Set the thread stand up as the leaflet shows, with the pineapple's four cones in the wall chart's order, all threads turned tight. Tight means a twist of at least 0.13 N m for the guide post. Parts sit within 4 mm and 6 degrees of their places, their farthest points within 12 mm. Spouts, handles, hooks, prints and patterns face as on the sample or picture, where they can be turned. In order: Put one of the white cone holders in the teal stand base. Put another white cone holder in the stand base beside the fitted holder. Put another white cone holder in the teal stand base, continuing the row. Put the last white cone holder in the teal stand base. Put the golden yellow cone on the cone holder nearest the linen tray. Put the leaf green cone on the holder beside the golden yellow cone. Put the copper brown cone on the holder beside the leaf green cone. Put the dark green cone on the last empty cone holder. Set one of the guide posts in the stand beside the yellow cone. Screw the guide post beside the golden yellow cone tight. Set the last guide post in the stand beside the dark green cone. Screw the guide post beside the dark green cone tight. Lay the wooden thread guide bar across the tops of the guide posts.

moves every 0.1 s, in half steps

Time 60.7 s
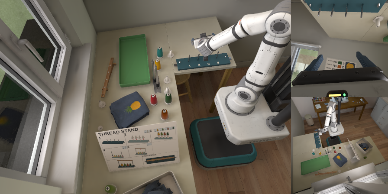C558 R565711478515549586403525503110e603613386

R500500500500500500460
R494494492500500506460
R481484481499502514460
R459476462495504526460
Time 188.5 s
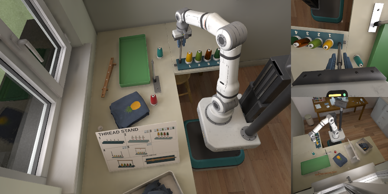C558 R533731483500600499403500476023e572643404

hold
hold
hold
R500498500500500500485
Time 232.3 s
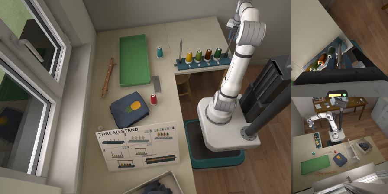C558 R616731488499600500590501457023e591643404

R500498500500372498500
R500498498500372500500
R500500500500372500500
R500500500500372500500
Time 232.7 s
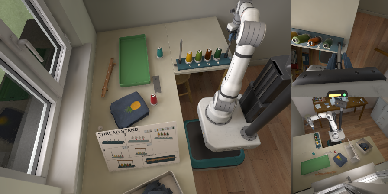C558 R616731488500600500590500543023e591643403

R498500500500398498500
R500500500500446500500
hold
hold
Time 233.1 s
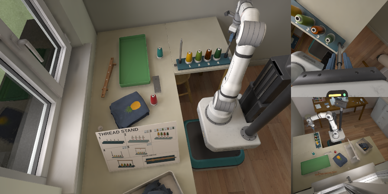C558 R616731488499600500570500572023e591643404

hold
R500498500500500500485
hold
R500500500
hold
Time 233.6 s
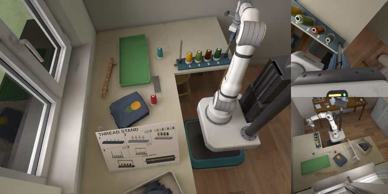C558 R616731488499600500570501572014e591643404

R500500500500508498500
R500500500500540498494
R500500500500576500500
R500500500500596500500
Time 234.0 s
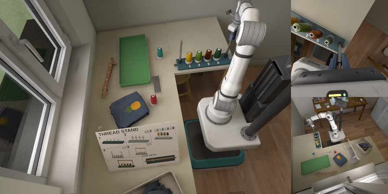C558 R616731488499600500586500551013e591643403

R500500500500602500500
R500500500500602500500
R500500500500602500500
R500500500500604500500
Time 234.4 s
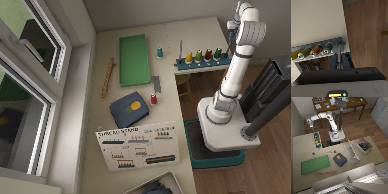C558 R616731488500600500600500493014e591643403

R500500500500606500500
R500500500500606500500
R500500500500606500500
R500500500500606500500
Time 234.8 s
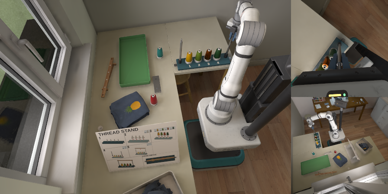C558 R616731488500600500565500424014e591643404

R498500500500604500500
R498500500500592500500
R498500500500574500500
R500500500500554500500
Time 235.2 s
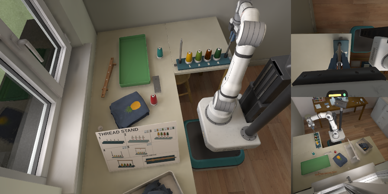C558 R616731488500600499509499400014e591643404

R500500500500538500500
R500500502500522500500
R500500500500512500500
hold
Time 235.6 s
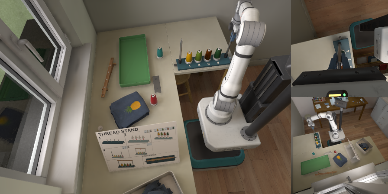C558 R616731488500600499492499400013e591643404

hold
R500500502500504500531
hold
hold
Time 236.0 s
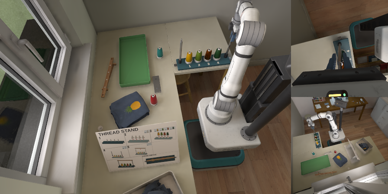C558 R616731488500600499490499400026e591643404

hold
R500500498
hold
R498496500
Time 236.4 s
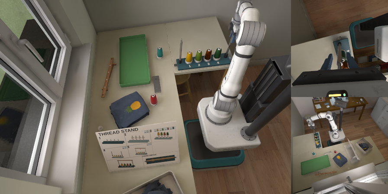C558 R616731488500600499490499401044e591643404

R494480498500498500500
R488460496500496500500
R482434495
R472422495500498500500
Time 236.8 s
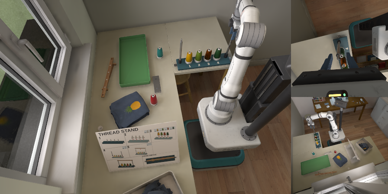C558 R614722488500600500492500400044e590642401

R452438488500494498500
R431464481502490498500
R409492473502486496500
R397510472502482496500
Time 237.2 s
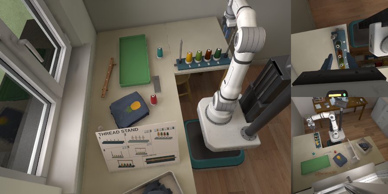C558 R599716484502600501499501400044e586641393

R391522470502480496500
R393528468502480496500
R393532468504480496500
R393532470504478496500
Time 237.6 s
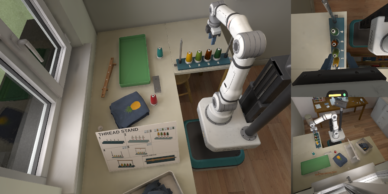C558 R577722477506600503514503401044e583640386

R391532470504478496500
R393534470504478496500
R393534470504476498500
R393534470504476498500
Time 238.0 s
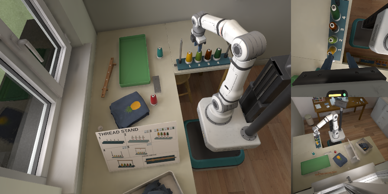C558 R555728471509599507530505405044e582640384

R391534470504476496500
R389534470504476496500
R391534472506474496500
R391532472506474498500
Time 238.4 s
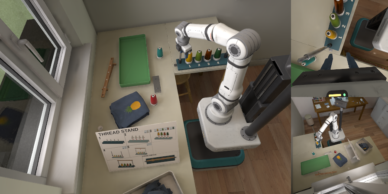C558 R533735465511599513546507411044e578640387

R389532476506474498500
R387530478504474498500
R385528482506474498500
R385526484506474498500
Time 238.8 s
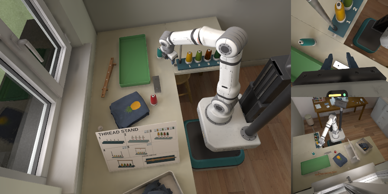C558 R511741460510598519561509422044e569642393

R385526486506474498500
R384526490506474498500
R384522494506474500500
R382520496506474500500
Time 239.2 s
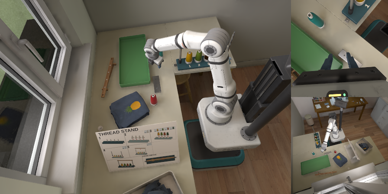C558 R487746458508597525575510434044e555646398

R382518500508474500500
R382520500508476500500
R382518502508476500500
R382518502506476500500
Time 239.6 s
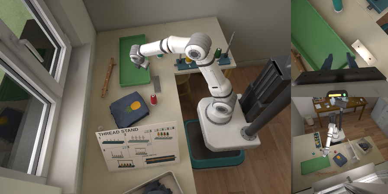C558 R463749458504595531585513449044e539653402

R382518502506476500500
R382518502506476500500
R382516502508476500500
R382516502508476502500
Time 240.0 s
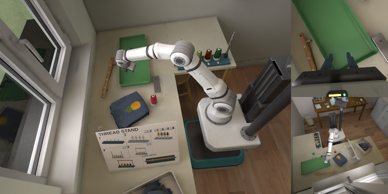C558 R439753458500594535592514464044e523664405

R382518502506478502500
R382518500506480502500
R382522500506480502500
R384524500506480502500
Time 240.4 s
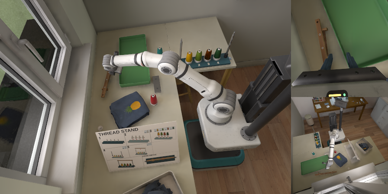C558 R415757458494592538596515479044e507681406

R396526502504482502500
R410530499504486502500
R436526498504490502500
R458524500504492502500
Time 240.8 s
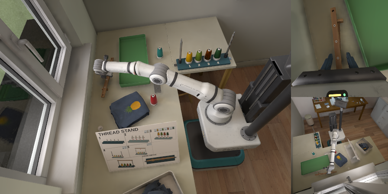C558 R399763458490591540598516488044e495703407

R478514501
R490510498
R496506498
R498504500
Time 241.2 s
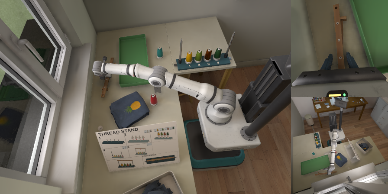C558 R397765457489591541598517489044e492708407

hold
hold
hold
R498516504
R496534508
